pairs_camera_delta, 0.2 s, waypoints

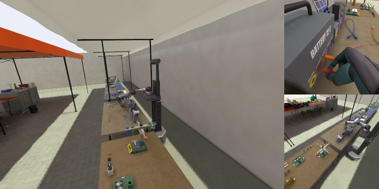R -317 244 2270, 58 73 36, 28 24 -93, 1, tips 16 35 124, 16 57 125, 7 45 63, -10 44 56, -22 42 50. Base. Camera 882, -5 -96 -27

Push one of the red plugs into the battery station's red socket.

position x=+0 y=+0 z=+0 rotation rx=+0.0 ry=+0.1 rz=+0.0 grip=-1 thumb thumb_x=+1 thumb_y=+13 thumb_z=-4 index index_x=+2 index_y=-13 index_z=-5 middle middle_x=+0 middle_y=+0 middle_z=+0 ring ring_x=+0 ring_y=+0 ring_z=+0 little little_x=+0 little_y=+0 little_z=+0 | base forward=+0 left=+0 turn_left=+0.0
